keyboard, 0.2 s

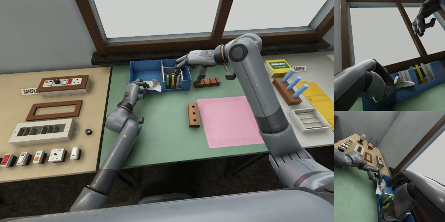R 80 411 444, -27 96 12, -88 -29 38, 64, tips 17 6 124, 27 87 125, 6 87 125, -13 40 67. L -98 533 492, 46 55 70, 6 76 -65, 0, tips 17 -39 123, 24 -56 124, 6 -56 124, -13 -41 61. Base. Camera 1363, 0 83 56, 100 0 0

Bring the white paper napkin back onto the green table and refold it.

L> d1 r5 s9 x1
